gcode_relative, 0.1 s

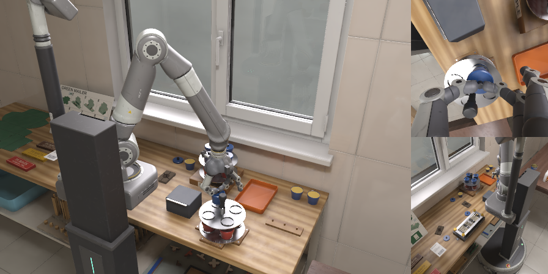R 281 -286 154, -1 0 -100, 91 -42 -1, 7, tips 0 -15 157, 30 95 176, 0 15 159, -30 95 176. Base. Camera -849 -876 1098, 76 44 -48, 49 -87 0

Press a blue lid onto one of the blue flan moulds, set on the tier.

G91 G1 X-0.4 Y-0.1 Z-4.4 A0.0 B0.0 C0.0 S0.0
